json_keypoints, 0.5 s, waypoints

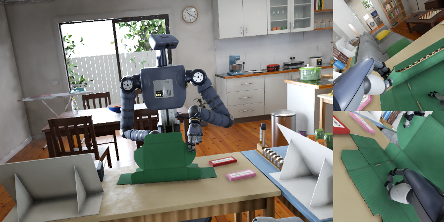R 402 16 -3, 17 11 -98, 86 48 20, 0, tips 33 78 94, 29 110 121, 5 41 64, -10 37 59, -22 38 55. L 472 140 144, 19 -14 -97, -98 -2 -19, 0, tips 18 -52 121, 23 -69 125, 6 -66 126, -10 -43 56, -21 -42 51. Base. Camera 1850 113 659, -98 -6 -21, -4 99 -9
{"right": {"points": [381.4, 3.0, 114.2, 393.6, 11.1, -5.3, 410.7, 20.6, -1.2], "thumb": [32.9, 77.7, 94.4], "index": [28.6, 109.7, 121.4], "middle": [5.4, 40.6, 64.3], "ring": [-10.1, 37.5, 58.6], "little": [-21.9, 37.7, 54.8]}, "left": {"points": [448.9, 156.0, 260.2, 461.7, 139.4, 141.6, 481.4, 139.8, 145.4], "thumb": [17.9, -52.1, 120.9], "index": [23.2, -68.8, 124.5], "middle": [6.4, -65.5, 125.8], "ring": [-9.7, -43.0, 55.9], "little": [-21.5, -42.1, 50.7]}, "base": [0.0, 0.0, 0.000]}

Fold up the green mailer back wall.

{"right": {"points": [383.5, 3.7, 101.8, 390.1, 7.0, -18.3, 407.4, 16.7, -15.5], "thumb": [32.9, 77.7, 94.3], "index": [26.6, 89.6, 126.4], "middle": [5.4, 40.4, 65.1], "ring": [-10.2, 37.5, 58.3], "little": [-22.1, 37.1, 55.5]}, "left": {"points": [471.5, 155.8, 263.7, 478.7, 139.3, 144.6, 498.5, 139.7, 147.4], "thumb": [18.0, -54.1, 120.0], "middle": [6.3, -63.9, 125.3], "ring": [-9.9, -43.4, 56.4], "little": [-21.1, -42.2, 50.7]}, "base": [-0.1, 0.0, 0.000]}
